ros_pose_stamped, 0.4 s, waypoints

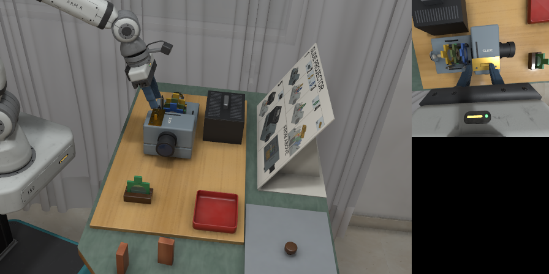R 441 206 1026, 33 10 -94, 29 -96 0, 40. Camera 935 -785 1746, -25 75 -61, 93 37 7
pose: {position: {x: 0.4415, y: 0.2057, z: 1.0258}, orientation: {x: -0.974, y: -0.146, z: -0.171, w: 0.026}}
gripper: {position: 0.0402}

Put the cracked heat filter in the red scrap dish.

pose: {position: {x: 0.4423, y: 0.2868, z: 1.0273}, orientation: {x: -0.970, y: -0.146, z: -0.193, w: 0.028}}
gripper: {position: 0.0189}
